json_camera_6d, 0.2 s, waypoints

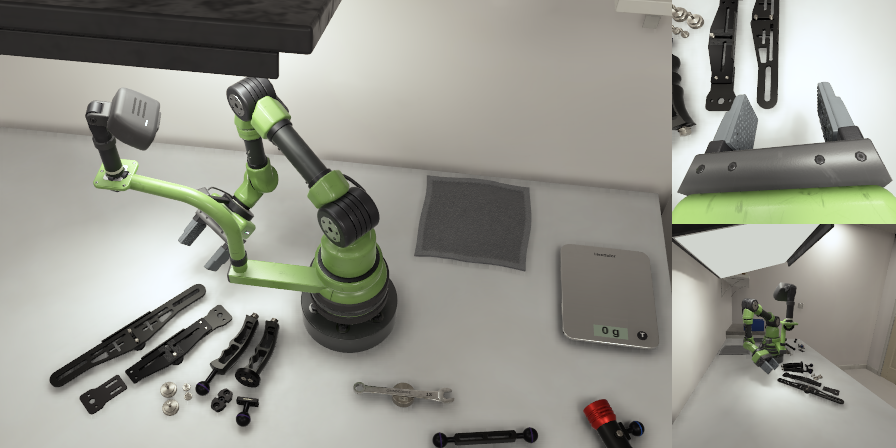R -254 52 1468, -65 76 7, -70 -63 33, 65. Camera 1240, -2 -64 -77
{"arm": {"position": [-0.254, 0.052, 1.468], "rotation": [-0.296, -0.169, -0.940, -0.704, -0.626, 0.334], "gripper": 0.065}}

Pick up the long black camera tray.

{"arm": {"position": [-0.242, 0.080, 1.474], "rotation": [-0.412, -0.243, -0.878, -0.654, -0.592, 0.471], "gripper": 0.065}}
